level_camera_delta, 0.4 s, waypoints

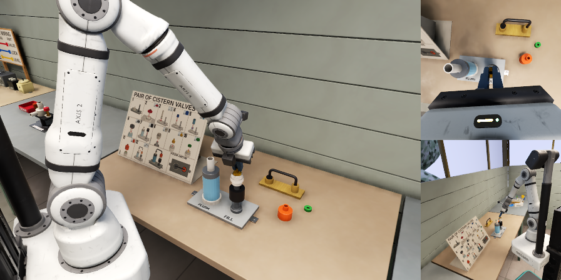R 69 493 729, 19 89 43, 91 1 -42, 7. Base. Camera 679, -1 48 88, 100 3 0

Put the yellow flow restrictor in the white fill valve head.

R500512500500500500501 B500500500
